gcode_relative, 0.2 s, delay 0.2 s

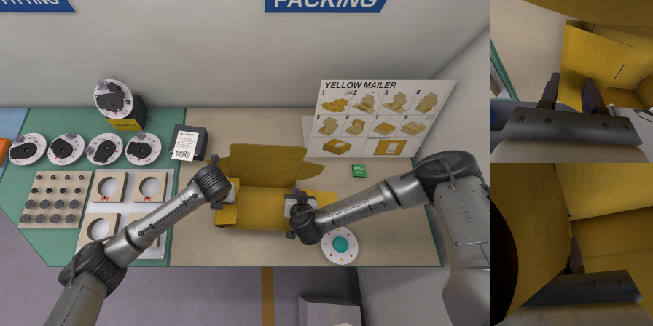R 364 -217 67, 67 -17 -72, 25 97 1, 2. L 388 29 114, 0 -3 -100, -26 -97 3, 39. Base. Head -11 69. Camera 216 -12 834, 36 -7 -93, -20 -98 0

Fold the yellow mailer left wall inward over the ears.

T1 G91 G1 X0.0 Y0.0 Z0.0 A0.0 B0.0 C0.0 S0.0
T2 G91 G1 X-1.9 Y-6.1 Z-3.8 A0.1 B0.2 C0.1 S79.8
